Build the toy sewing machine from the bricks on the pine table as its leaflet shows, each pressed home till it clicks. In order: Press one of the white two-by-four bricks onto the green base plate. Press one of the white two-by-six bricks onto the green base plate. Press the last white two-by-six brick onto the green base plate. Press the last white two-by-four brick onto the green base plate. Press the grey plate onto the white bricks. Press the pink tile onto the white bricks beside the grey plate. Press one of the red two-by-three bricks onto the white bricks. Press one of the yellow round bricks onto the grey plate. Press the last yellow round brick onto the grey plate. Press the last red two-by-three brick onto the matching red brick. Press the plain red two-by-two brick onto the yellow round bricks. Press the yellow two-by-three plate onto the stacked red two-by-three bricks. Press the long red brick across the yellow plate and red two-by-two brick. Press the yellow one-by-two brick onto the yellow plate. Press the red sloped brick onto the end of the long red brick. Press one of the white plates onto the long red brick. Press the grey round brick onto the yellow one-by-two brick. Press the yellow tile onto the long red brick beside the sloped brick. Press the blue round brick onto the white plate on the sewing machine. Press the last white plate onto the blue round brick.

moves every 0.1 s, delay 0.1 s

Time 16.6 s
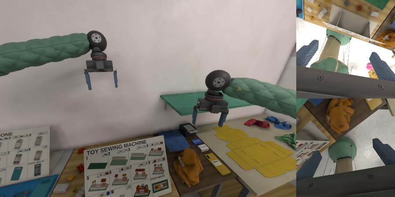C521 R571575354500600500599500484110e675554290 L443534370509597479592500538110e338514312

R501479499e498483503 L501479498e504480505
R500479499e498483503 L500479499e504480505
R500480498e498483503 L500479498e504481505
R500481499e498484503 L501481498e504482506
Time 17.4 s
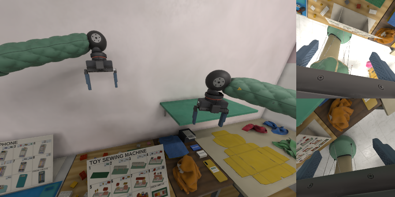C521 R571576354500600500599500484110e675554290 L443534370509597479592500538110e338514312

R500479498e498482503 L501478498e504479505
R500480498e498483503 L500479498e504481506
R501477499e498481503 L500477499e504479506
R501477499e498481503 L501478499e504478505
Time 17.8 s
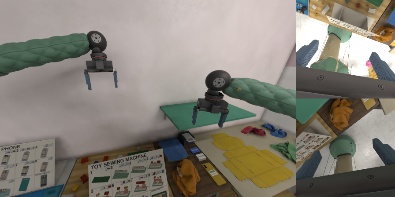C521 R571576353500600500599500484110e675554290 L443534370509597479592500538110e338514312

R500479499e498482503 L501479498e504479505
R500479498e498482504 L501478498e504479506
R501478498e498481503 L501477498e504478506
R501477498e498480503 L501477498e504477506
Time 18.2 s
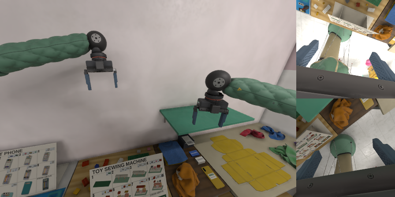C521 R571576353500600500599500484110e675554290 L443534370509597479592500538110e338514312

R501479498e498481503 L501479498e504478505
R501482499e498483503 L501481498e504480505
R501485499e498487503 L501484498e504483506
R500488499e498491504 L501488499e504488506
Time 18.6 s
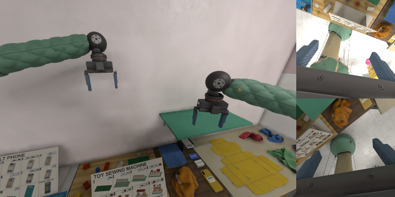C521 R571577353500600500599500484110e675554289 L443535369509597479592500538110e338514311

R500492498e498495504 L500492499e504493506
L500495498e504496505
R501497498 L501496498
hold
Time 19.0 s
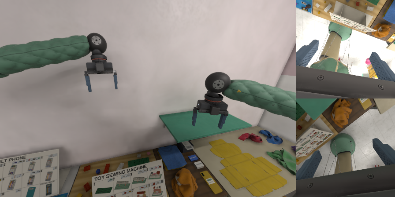C521 R571578353500600500599500484110e675555289 L443536370509597479592500538110e337515311

hold
L500499498500500500470
L498506496
L494515494501501500500
R500498499 L488530492502502501500
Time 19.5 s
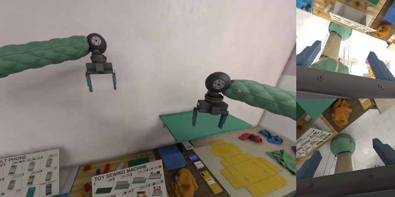C521 R571577353500600500599500484110e675555289 L442537369509597479592500538089e336515311

L483543489502503501500
L480551487502503501500e483527489
L478554487502503500500e482528486
L478554486502503500500e482531485
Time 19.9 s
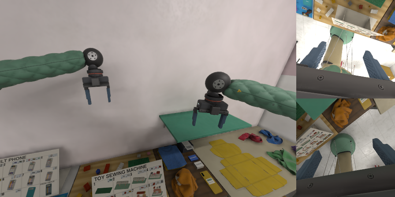C521 R571577353500600500599500484110e675554289 L436555365507598482594500535080e329526306

L479554486502503501500e484529485
L480554487502503501500e486528485
L481553488502503501500e487528485
L480554487502503501500e487526482
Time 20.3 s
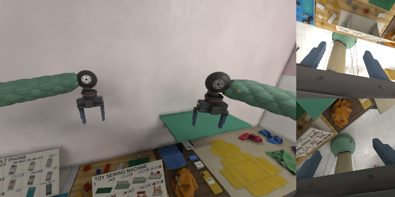C521 R571577353500600500599500484110e675555290 L426579360505599484595500530080e321540297

L479554487502503501500
L479554486502503501500
L479554486502503501500
L479555487503503500500
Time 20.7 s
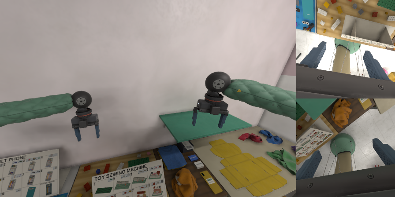C521 R571577353500600500599500484110e675555290 L417604355503599487597500526080e314552286

L480553487503503500500
L480554487502503501500
L479555487502503501500
L480553488503503501500
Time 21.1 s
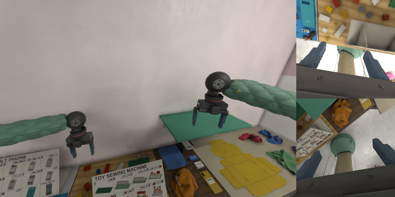C521 R572577354500600500599500484110e676555290 L408629350502599490598500521080e310562274

L479554487503503500500
L480552487502503500500
L479554486502503501500
L480553487503503501500
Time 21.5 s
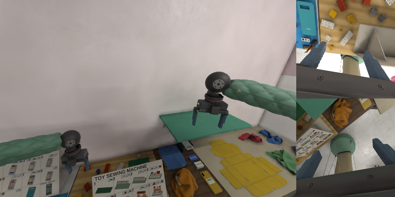C521 R572577354500600500599500484110e675555290 L398653345502600493599500517080e308568265

L479555487503503500500
L479555487503502500500
L479553488502502501500
L480553488502503501500
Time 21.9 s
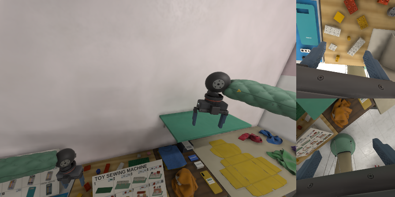C521 R572577354500600500599500484110e676555290 L389678340501600496599500513080e307569261

L481552488503503500500
L483547489502503500500
L488537492
L493527494501501500500
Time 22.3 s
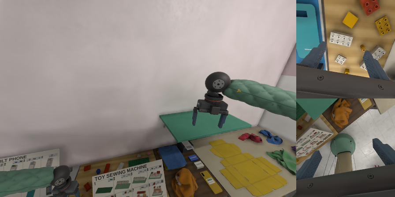C521 R572577354500600500599500484110e676555290 L381701335500600499600500508080e308570265

L496520496
L499509499
hold
hold
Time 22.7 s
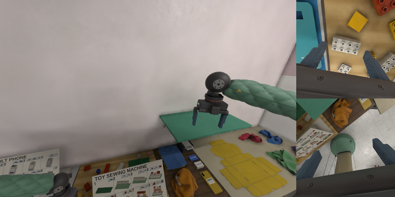C521 R572577354500600500599500484110e676555290 L379710334500600500600500507080e309571270

hold
hold
L501501499
L500506499
L500511499
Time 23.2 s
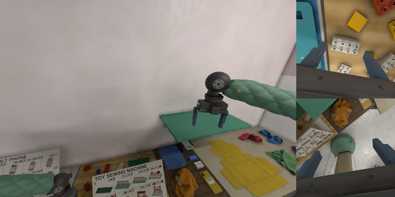C521 R572577354500600500599500484110e676555290 L379711334500600500600500507080e309571270

L501513499
L501511499
L500507498
L501503498
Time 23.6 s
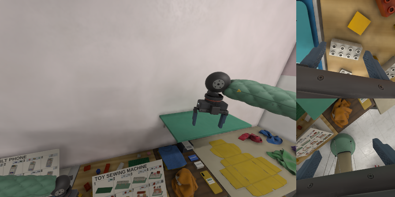C521 R572577354500600500599500484110e676555290 L378716334500600500600500507080e311572275

hold
hold
L500498499500500501470
hold
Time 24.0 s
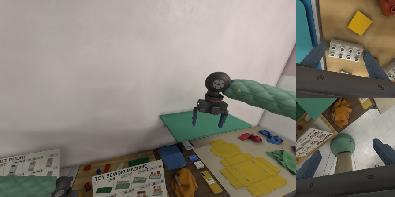C521 R572577354500600500599500484110e676555290 L379717334500600500600500507080e311572276

hold
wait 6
L500499499
hold
hold
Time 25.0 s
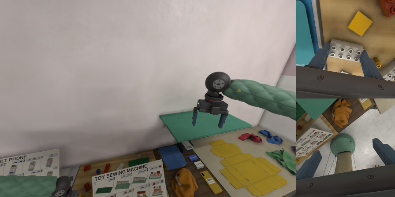C521 R572577354500600500599500484110e676555290 L378717334500600500600500507062e311572276

L501491500e499501494
L502482502
L508474513
L516473527501499500500
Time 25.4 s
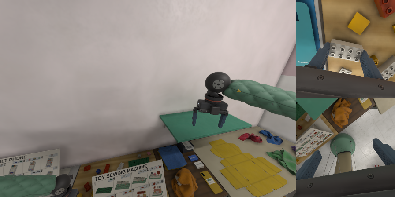C521 R572577354500600500599500484110e676555290 L379713335500600500600500507062e310572273

L523481540501498500500
L527491548500498500500
L531496550500498500500
L534498547500498500500e524512554
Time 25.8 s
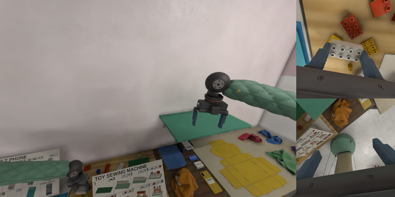C521 R572577354500600500599500484110e676555290 L389707353500600500600500510062e313574283

L539498543501498500500e527510555
L544497539501498500500
L547497533500498500500
L550498532500498500500
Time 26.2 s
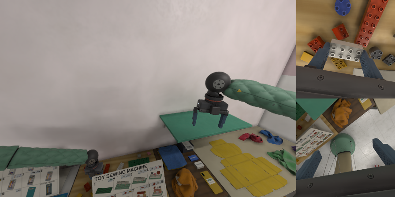C521 R572577353500600500599500484110e675555289 L406707371500600500599500513062e323578303

L551499529501498500500e536510549
L552498528501498500500
L552498528500498500500
L553498528500498500500
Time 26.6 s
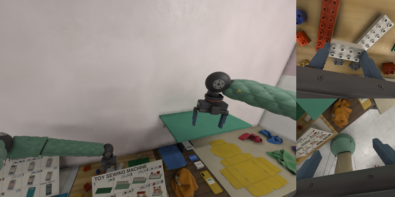C521 R571577353500600500599500484110e675554289 L427707385500600500599500516062e336583323

L551498527501498500500e543511540
L551498527501498500500e546511539
L549499526500498500500e547512536
L547501525500498500500e546513532
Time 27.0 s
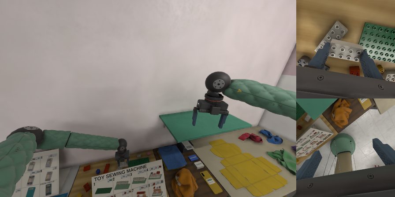C521 R571577353500600500599500484110e675554289 L449707397500600500598500519062e353587339

L537505520e538512524
L527509514501499500500e533512519
L516511508
L507511503
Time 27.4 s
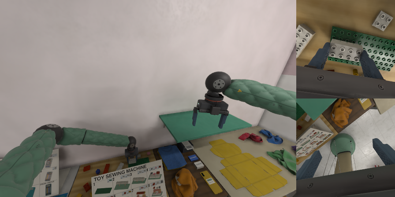C521 R571577353500600500599500484110e674554289 L464710405499600500598501521062e368591349

L502507501
hold
hold
hold
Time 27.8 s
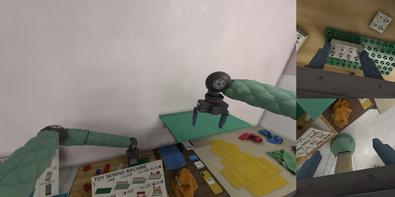C521 R571577353500600500599500484110e675554289 L465713406500600500598500521062e371593350

hold
hold
L499499499
hold
hold
L499498499
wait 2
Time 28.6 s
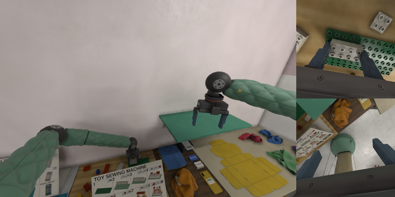C521 R571577353500600500599500484110e675554289 L465713406499600500598501521062e371593350

L500500499
L500502499
L500503499
L500503499
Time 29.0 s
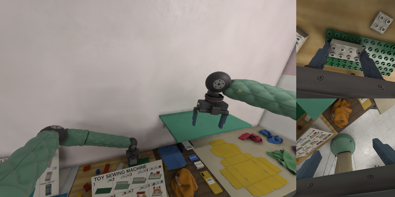C521 R571577353500600500599500484110e675554289 L465714406499600500598500521062e371594350

L500503499
L499504499
L499506498
L499508498
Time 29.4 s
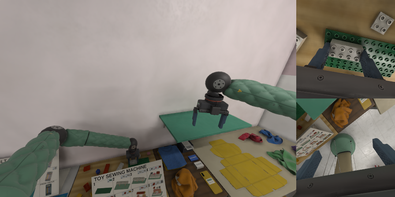C521 R571577353500600500599500484110e675554289 L465715407500600500598500521062e371595351

L499511498
L499513498
hold
hold
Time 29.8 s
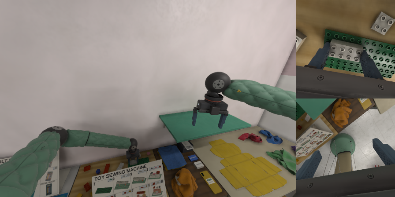C521 R571577354500600500599500484110e674555290 L465716407499600500598501521062e372596351

hold
L499504498
L499499498
L499498498
L499498498500500499510
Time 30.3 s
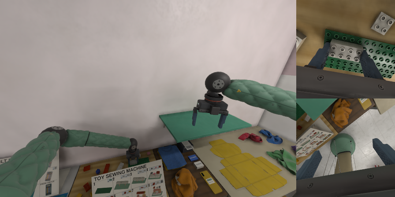C521 R571577353500600500599500484110e674555289 L465716407499600500598501521062e372595350

L499498497500500499506
hold
L500498499
L500497500
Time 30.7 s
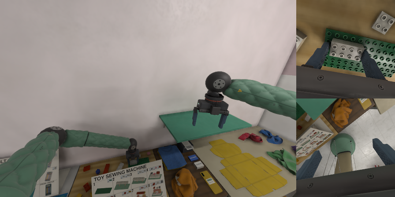C521 R571577353500600500599500484110e675554289 L465716406500600500598500521068e371595350

L500491499e505496504
L498484498
L487479494501501501500
L473479489503502501500
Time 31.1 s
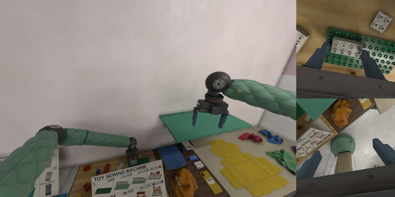C521 R571577353500600500599500484110e675554289 L464712406500600500598500521068e370593350

L458486483504504500500
L448495479504505500479e464492475
L444499478505505501500e463491472
L446499479505506501500e465493470
